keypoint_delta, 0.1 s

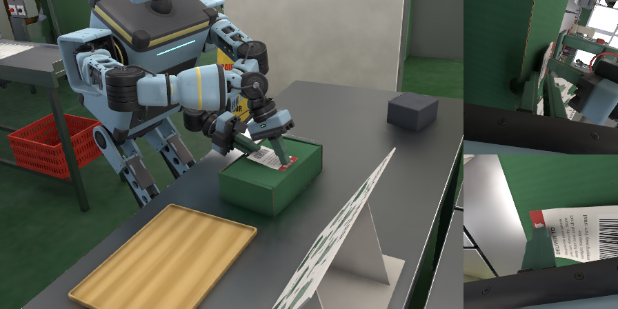R 87 612 1075, 34 91 -25, -73 42 54, 0. L 11 612 1136, 78 31 -55, 25 -95 -18, 9. Base. Camera 710, -4 48 88, 100 8 0

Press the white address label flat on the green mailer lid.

R501503499499500501499500501 L500498500501495500498504502 B500500500
